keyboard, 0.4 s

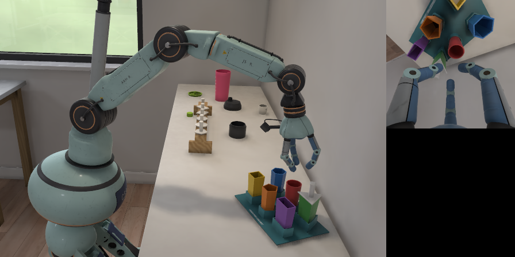R 323 494 959, 19 98 -9, 82 -10 57, 35, tips 0 -25 147, 22 13 146, -22 13 146. Base. Camera 673, 1 38 93, 100 -3 0

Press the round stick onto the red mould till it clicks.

> a42 r3 w84 q6 l2
